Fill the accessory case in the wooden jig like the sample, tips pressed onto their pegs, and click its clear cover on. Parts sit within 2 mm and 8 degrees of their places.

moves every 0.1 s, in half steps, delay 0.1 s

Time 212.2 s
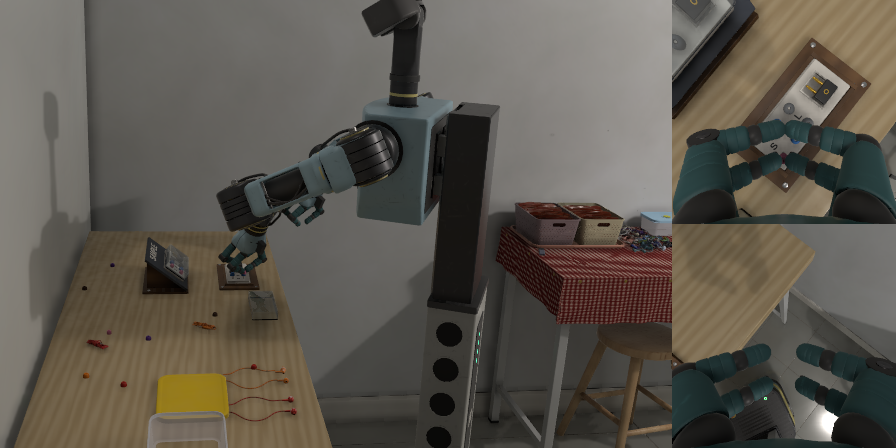C517 R480670817468591528566500575021t519481609i519518609m481518609r481482609e564587823 L447683749469591528567500574000t519508608i519493608m481490609r481509609e458615659

hold
Lt500499500i500500499m500502499r500498499
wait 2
L501498496
Li500502499m500503498r500497498
L501498496t500499499r500496497
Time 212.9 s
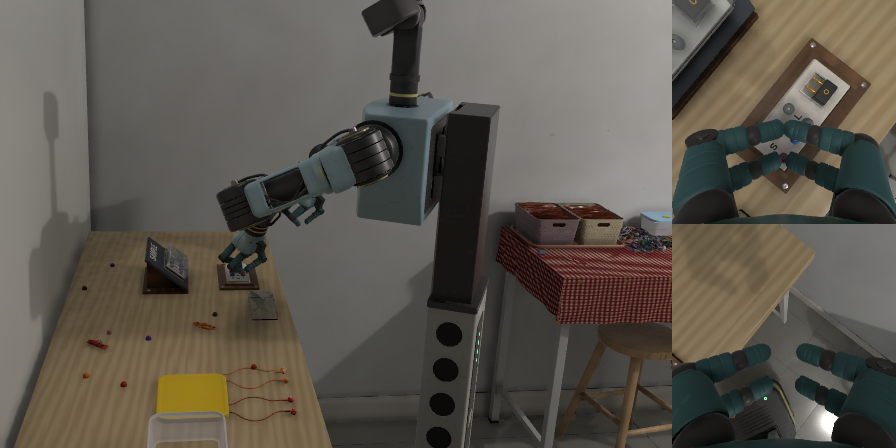C517 R480670817468591528566500575021t519481609i519518609m481518609r481482609e564587823 L447683749469591528567500574000t519507608i519493608m481490609r481509609e458615659

hold
Lt500500499i500501500m500502499r500498499
hold
hold
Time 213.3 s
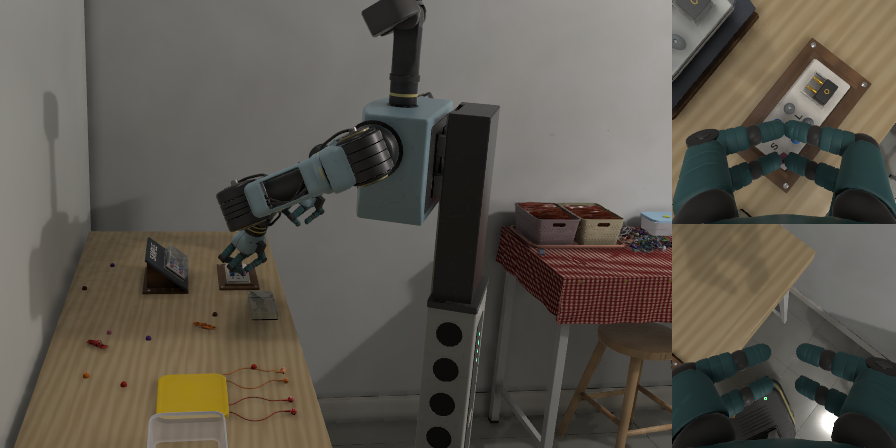C517 R480670817468591528566500575021t519481609i519518609m481518609r481482609e564587823 L446683749469591528567500574000t519507608i519493608m481490609r481509609e458615659

hold
hold
L500502498t500499499i500502498m500504497r500497497
L502506498
L502510498t500500501i500500499m500502499r500498499
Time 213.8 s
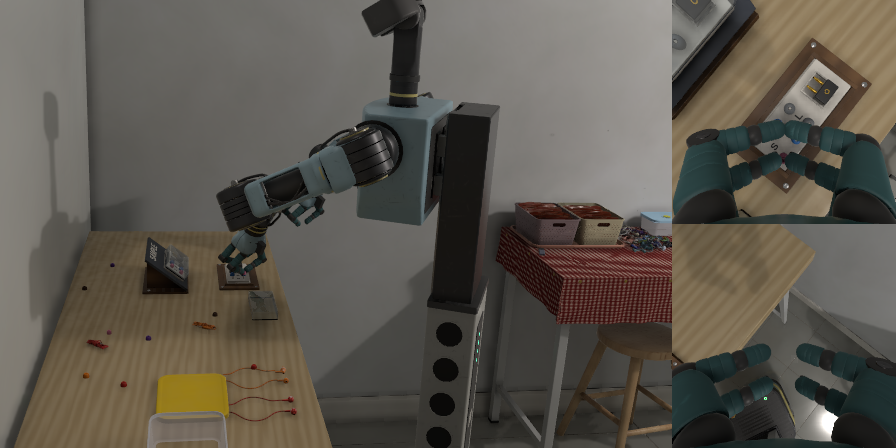C517 R480670817468591528566500575021t519481609i519518609m481518609r481482609e564587823 L446683749469591528567500574000t519507608i519494607m481491609r481509609e458615659

L502510498i500500501
L500512498
L500514498t500499499i500501499m500503498r500497498
L500516498i500502498
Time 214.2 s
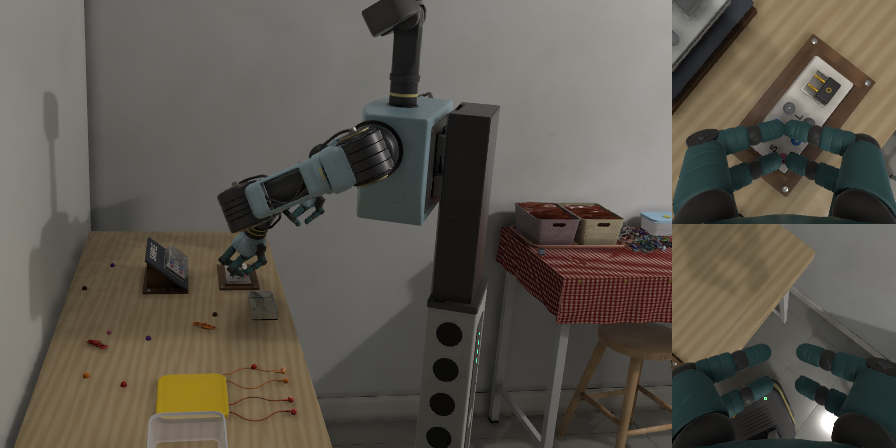C517 R480670817468591528566500575021t519481609i519518609m481518609r481482609e564587823 L447685749469591528567500574000t519508609i519493608m481490609r481509609e459616659

L500516498t500498499
L498514498r500497498
Lt500499500i500500501m500502500r500499500
Lt500501500r500499500
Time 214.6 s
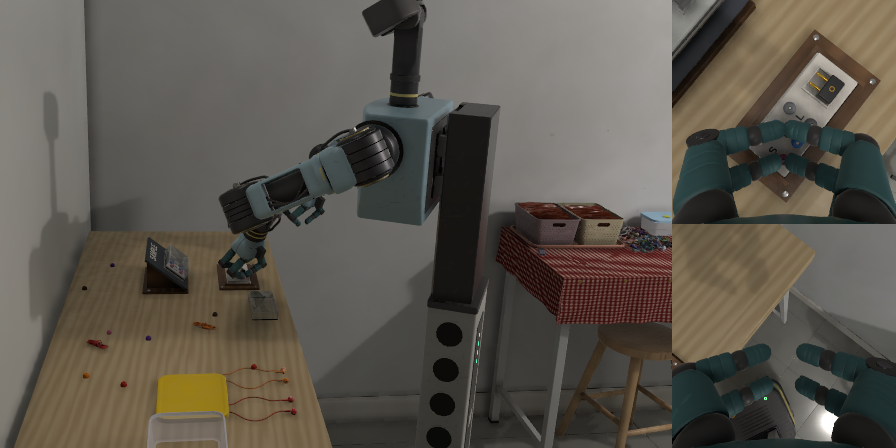C517 R480670817468591528566500575021t519481609i519518609m481518609r481482609e563587823 L446687749469591528567500574000t519507608i519494607m481491607r481509607e459616660

Li500501500
Li500500499
Lt500498499i500502498m500503499r500497499
hold
hold
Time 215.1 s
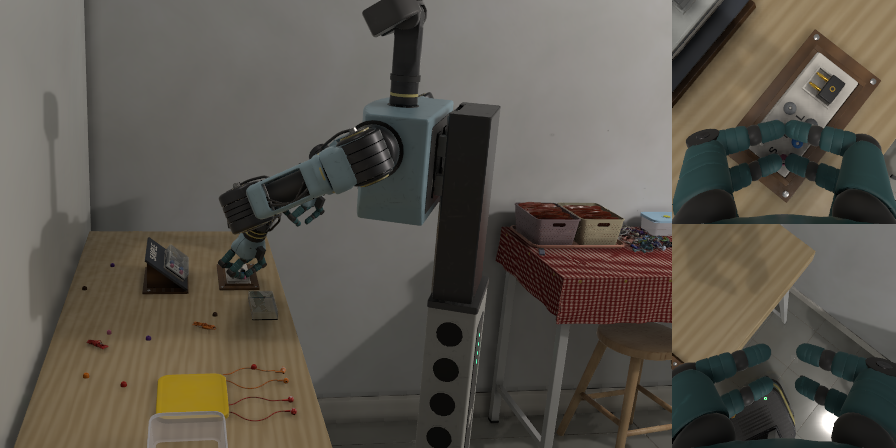C517 R480670817468591528566500575021t519481609i519518609m481518609r481482609e563587823 L446687749470591528567500574000t519507608i519494607m481491607r481509607e459616660

L500500498t500500499i500500499m500502500r500498500
L500494498t500505501i500495501m500497501r500503501
L500488498t500510501i500490502m500492502r500508502
L499480496t500511501i500489501m500491501r500509501
L494470489i500492501m500493501r500508501
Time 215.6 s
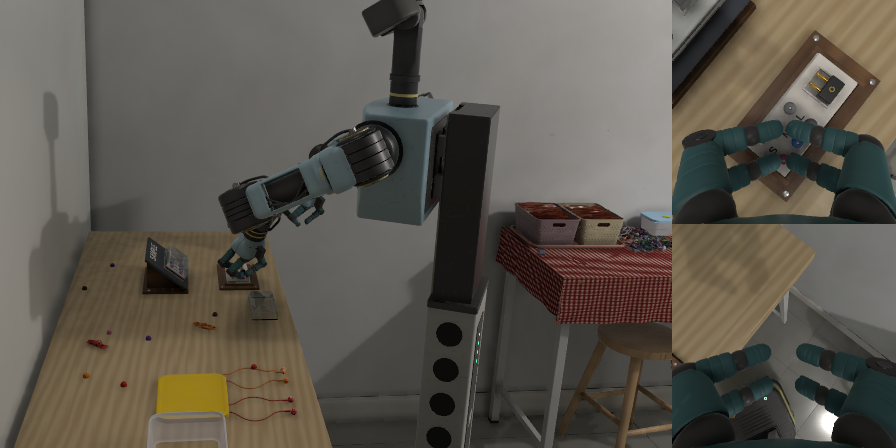C517 R480670817468591528566500575021t519481609i519518609m481518609r481482609e563587823 L446686749469591528567500574006t519511609i519490608m481488608r481511608e459616659

L485464474500502500500r500504500
L461468444500504500500t500501500
L435476412500506500500
L410486384502508502500
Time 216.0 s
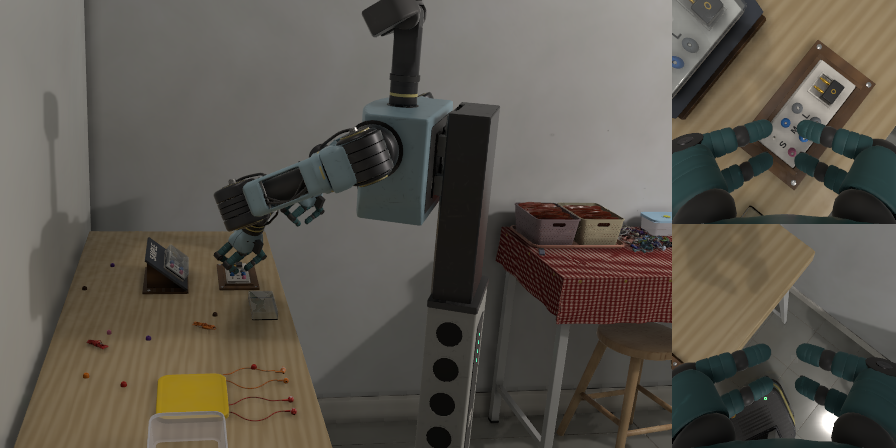C517 R480670817468591528566500575021t519481609i519518609m481518609r481482609e564587823 L444681745470591528568500574021t519519609i519482609m481482609r481518609e457614655

L399492370502510500500
L395498363502510500500
L395498361500510500500
L395500361500510502500
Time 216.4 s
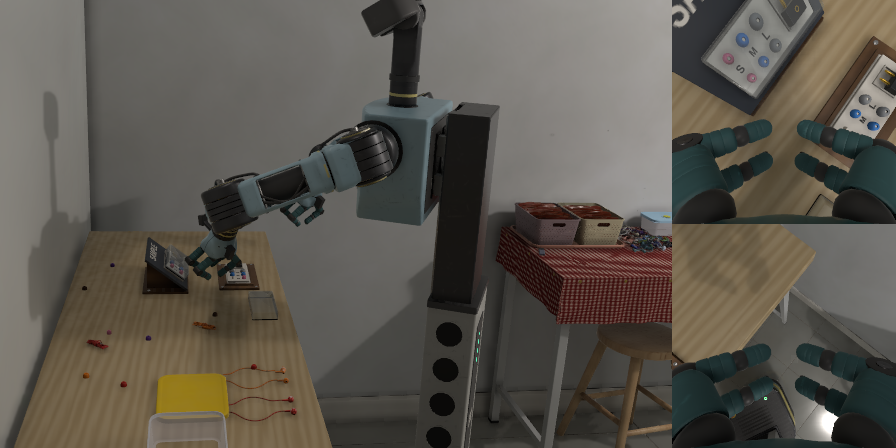C517 R480670817468591528566500575021t519481609i519518609m481518609r481482609e564587823 L428679725470590531571500570021t519519609i519482609m481481609r481518609e454609635

L393498360500510502500
L393498360502510502500
L393498360502510500500
L393502360502510500500
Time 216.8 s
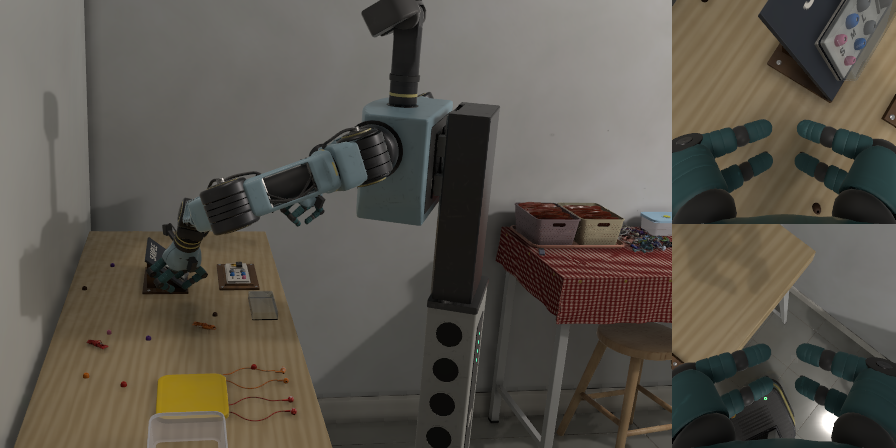C517 R480670817468591528566500575021t519481609i519518609m481518609r481482609e564587823 L411679702472590532575500566021t519519609i519482609m481481609r481518609e457604618

L395506361502510502500
L398514365502510502500
L408518378502508502500
L430520407500506502500
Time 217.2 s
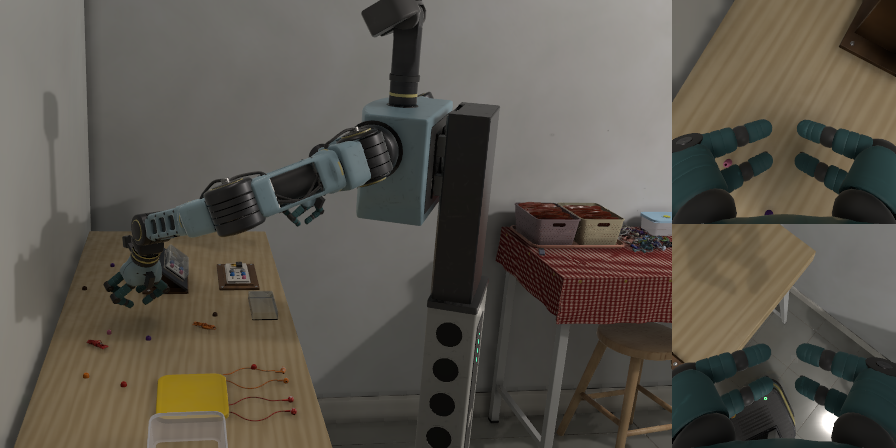C517 R480670817468591528566500575021t519481609i519518609m481518609r481482609e564587823 L394680679473590535579499561021t519519609i519482609m481481609r481518609e460602610

L457518442500504502500
L480510471
hold
hold
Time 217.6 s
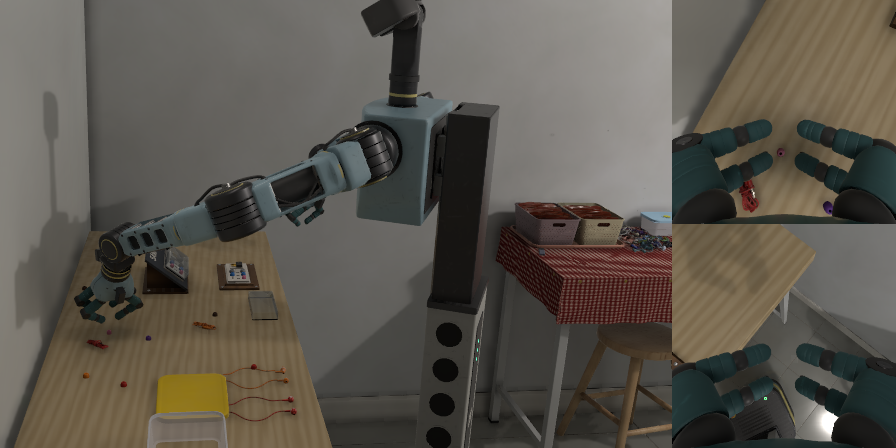C517 R480670817468591528566500575021t519481609i519518609m481518609r481482609e564587823 L384683666474590536581499559021t519519609i519482609m481481609r481518609e460604611

hold
hold
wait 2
L504500501
hold
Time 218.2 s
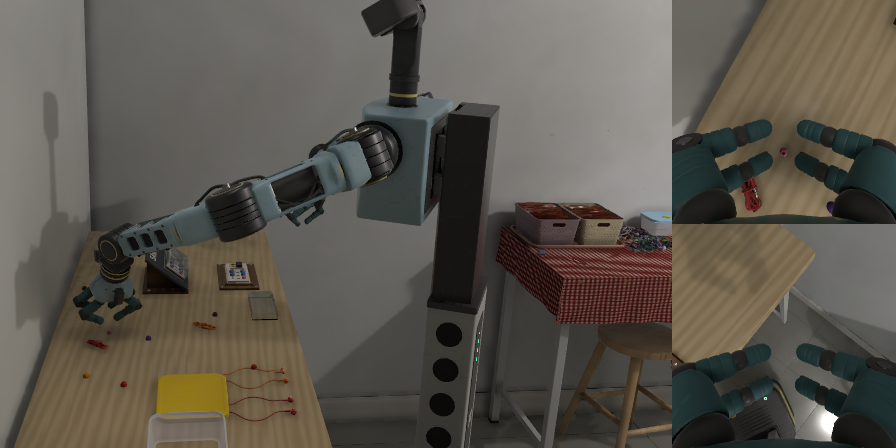C517 R480670817468591528566500575021t519481609i519518609m481518609r481482609e564587823 L384684666474590536581500559021t519519609i519482609m481481609r481518609e460604611

hold
L502498500
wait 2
L500510498
L500522498
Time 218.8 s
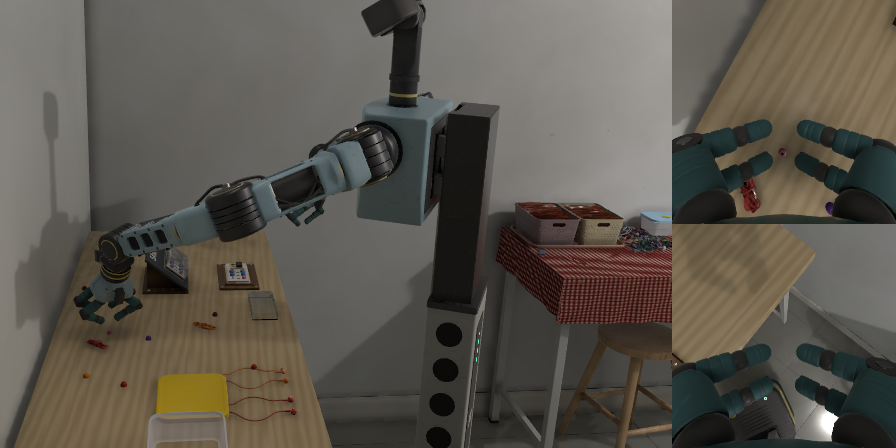C517 R480670817468591528566500575021t519481609i519518609m481518609r481482609e564587823 L384684666474590536581500559021t519519609i519482609m481481609r481518609e460604611

L501530496
L500530498
L502526498
L502518498
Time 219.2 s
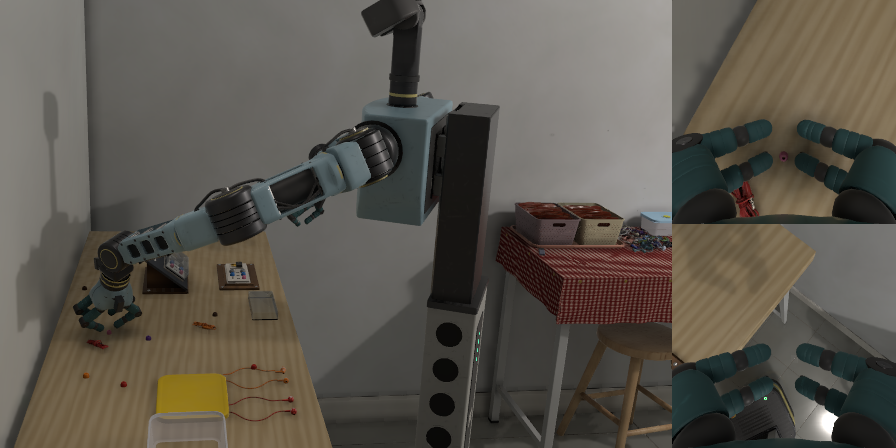C517 R480670817468591528566500575021t519481609i519518609m481518609r481482609e564587823 L384689666474590536581500559021t519519609i519482609m481481609r481518609e460607613

L502510498
hold
hold
hold
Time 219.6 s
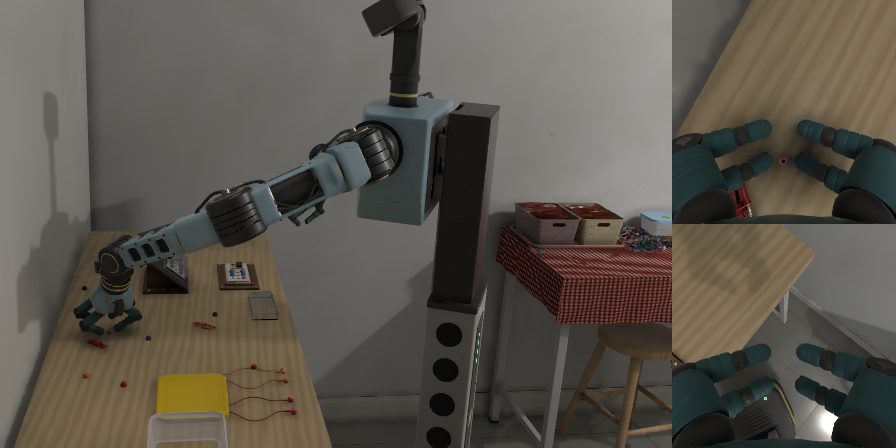C517 R480670817468591528566500575021t519481609i519518609m481518609r481482609e564587823 L384690666474590536581500559021t519519609i519482609m481481609r481518608e460608614

Lt500495500i500505500m500504501r500496501
hold
Lt500495500i500505500m500504501r500496501
Lt500495500i500505500m500504501r500496501
Lt500495500i500505500m500505500r500496500
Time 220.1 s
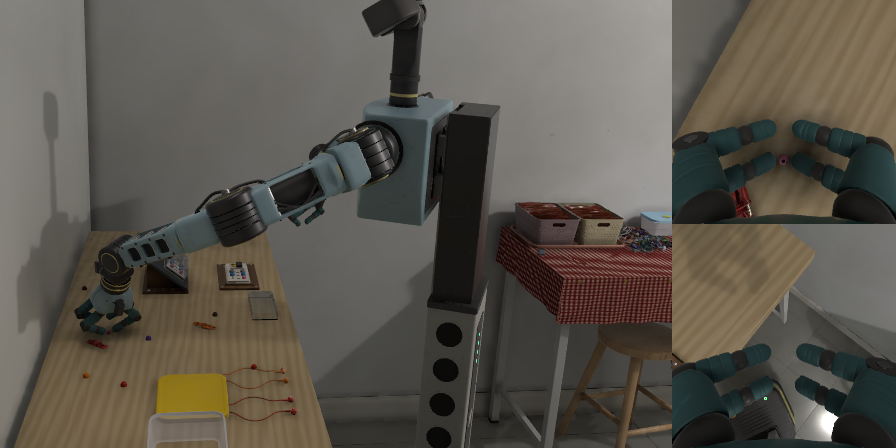C517 R480670817468591528566500575021t519481609i519518609m481518609r481482609e564587823 L384690666474590536581500559012t519514609i519486609m481485609r481515609e460608614

Lt500495500i500505500r500496500
Lt500495500i500505500m500504501r500496501
Lt500495500i500505500m500504501r500496501
Lt500500499i500501500m500500501r500500501
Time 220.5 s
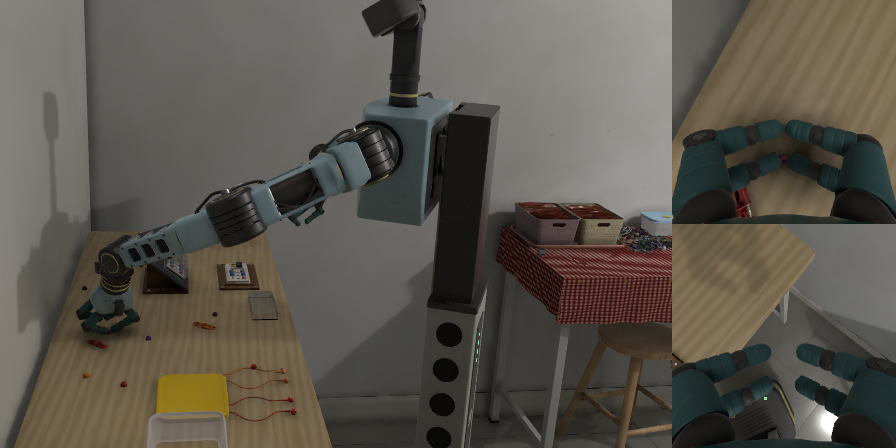C517 R480670817468591528566500575021t519481609i519518609m481518609r481482609e564587823 L384690666474590536581500559000t519508609i519492609m481489608r481511608e460608614

Lt500500499i500502498m500502499r500499499
Li500501498m500501499
Lt500499499i500502498m500502499r500498499
Li500502498m500502498r500497498
Lt500498499i500503498m500503498
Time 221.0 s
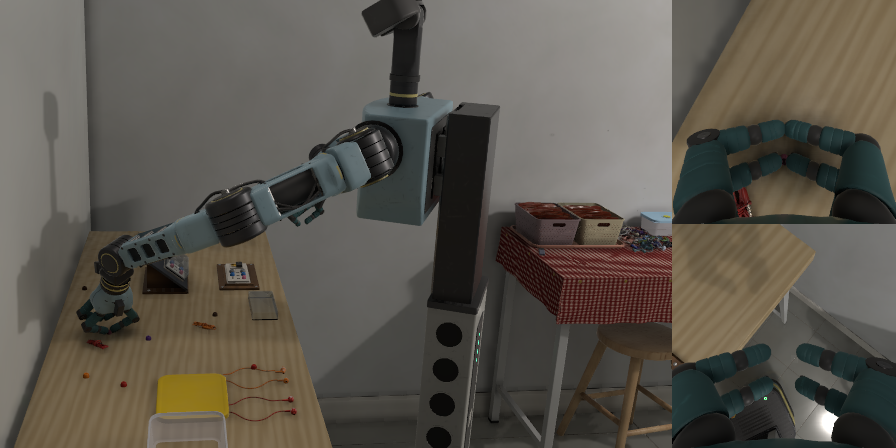C517 R480670817468591528566500575021t519481609i519518609m481518609r481482609e564587823 L384690666474590536581500559000t519507608i519493608m481490608r481510608e460608614

Lt500499500i500501500m500501500r500499500
Li500501500m500501500r500499500
L502500498
L502498498i500501499
L502496498
L502492498
L502490498
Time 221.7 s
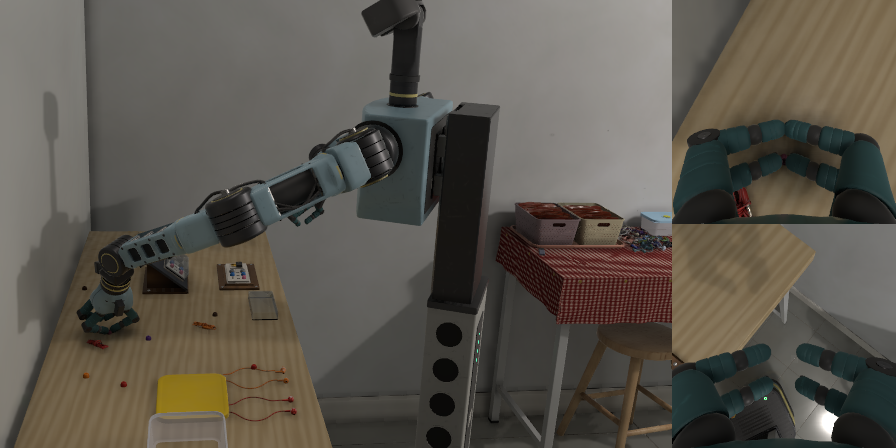C517 R480670817468591528566500575021t519481609i519518609m481518609r481482609e564587823 L384690666474590536581500559000t519507609i519493608m481490608r481510608e460608614

L502490498
hold
L500496500
hold
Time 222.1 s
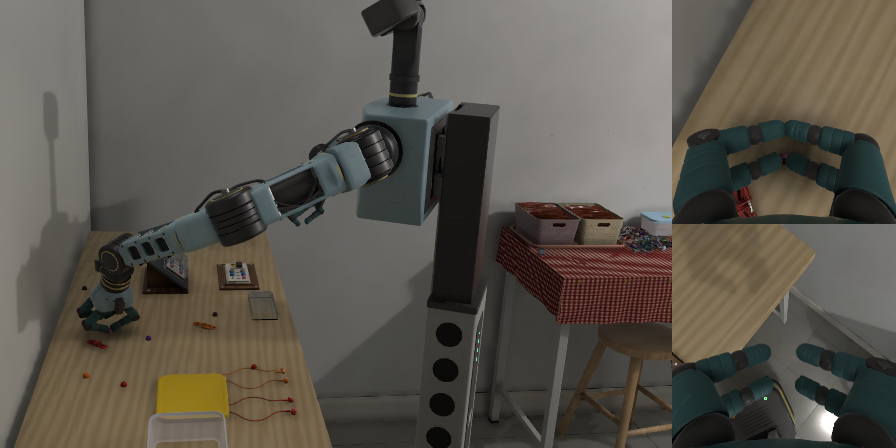C517 R480670817468591528566500575021t519481609i519518609m481518609r481482609e564587823 L384689666474590536581500559000t519507609i519493608m481490608r481510608e460607613

hold
hold
L502494498
L504488499
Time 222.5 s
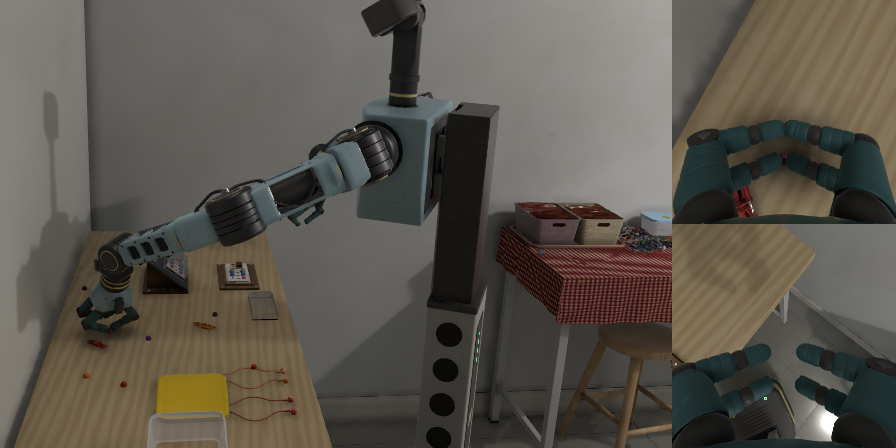C517 R480670817468591528566500575021t519481609i519518609m481518609r481482609e564587823 L384689666474590536581500559000t519507609i519493608m481490608r481510608e460607613

L506480501
L511474506
L526470522500498500500
L543468538
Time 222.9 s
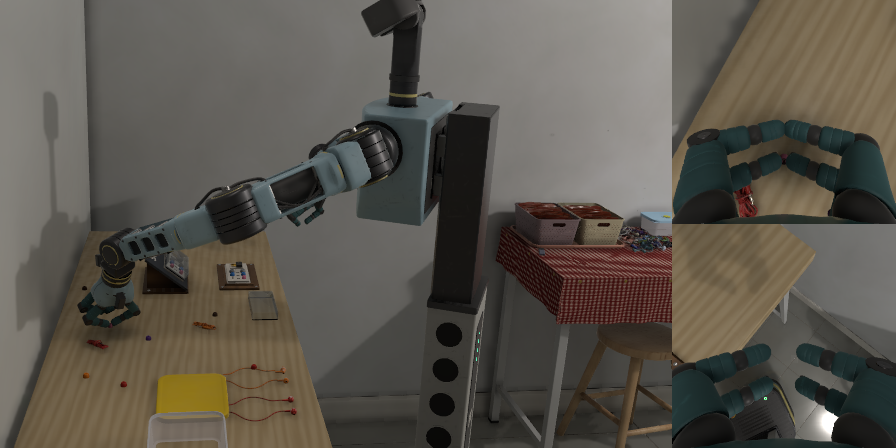C517 R480670817468591528566500575021t519481609i519518609m481518609r481482609e564587823 L385686667474590536581500559000t519507609i519493608m481490608r481510608e460606612

L563470561500496500500
L576474576500494500500e498478491
L583482588500492498500
L582488594500492498500
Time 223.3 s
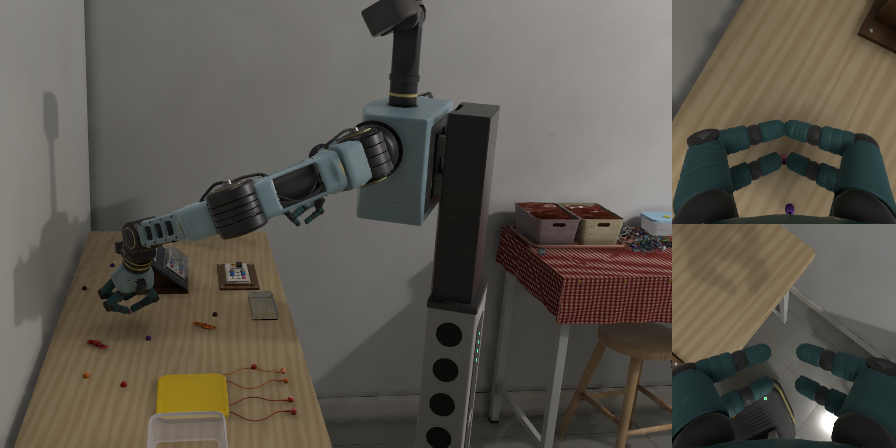C517 R480670817468591528566500575021t519481609i519518609m481518609r481482609e564587823 L394681677472590535579501561000t519507609i519493608m481490608r481510608e461602609

L581494597502492498500
L579498599502494500500
L577500599500492500500
L576500602500492500500
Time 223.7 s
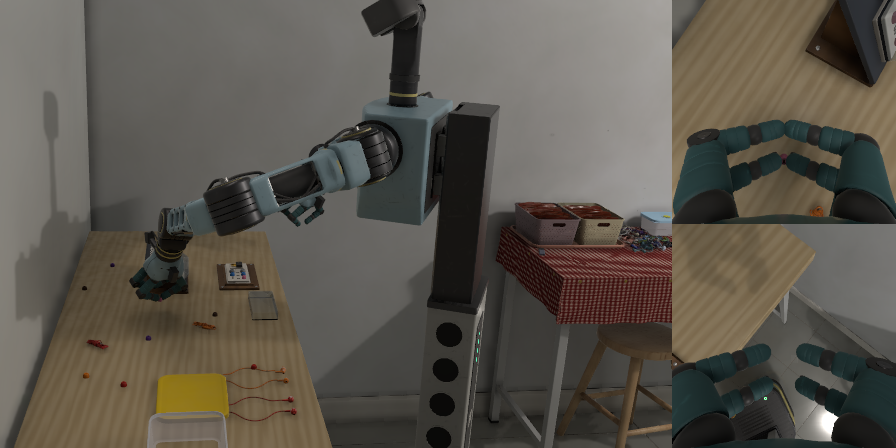C517 R480670817468591528566500575021t519481609i519518609m481518609r481482609e563587823 L407680693471589534576500564000t519507609i519493608m481490608r481510608e459602612

L574498604500492500500
L571498606502492500500
L569498605502494500500
L567498605502494500500e487520587
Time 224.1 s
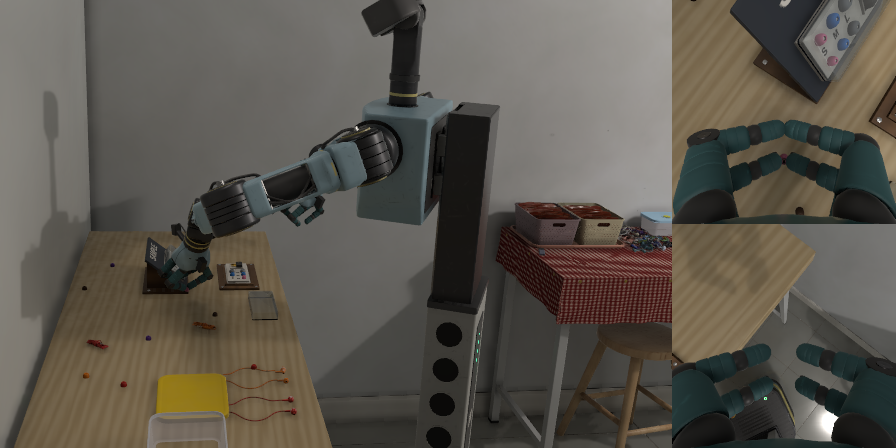C517 R480670817468591528566500575021t519481609i519518609m481518609r481482609e563587823 L419680711469590532573500568000t519507609i519493608m481490608r481510608e456606622

L565498606500494500500
L565498606500492500500
L567500607500492500500
L564502602502492500500
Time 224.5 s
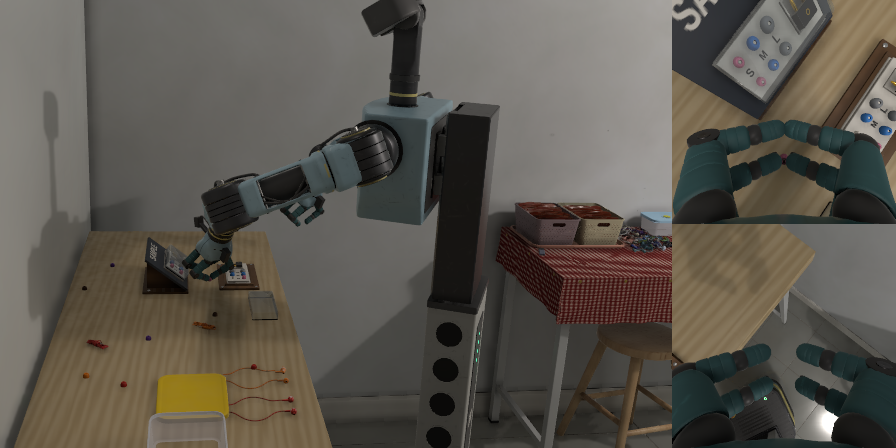C517 R480670817468591528566500575021t519481609i519518609m481518609r481482609e563587823 L429680729468590531570500571000t519507609i519493608m481490608r481510608e454610637

L558506590502494500500
L549510574502494500500
L534510550
L520508529
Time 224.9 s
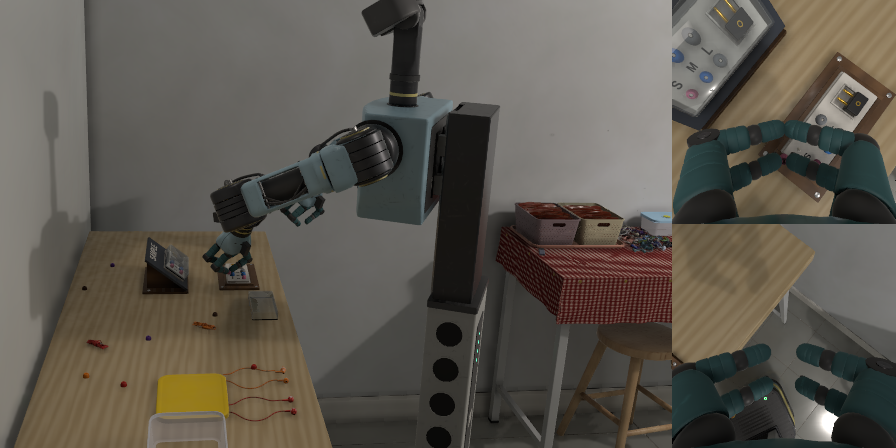C517 R480670817468591528566500575021t519481609i519518609m481518609r481482609e563587823 L438682745467590530567500574000t519507609i519493608m481490608r481510608e456613652

hold
hold
L502500498
hold
hold
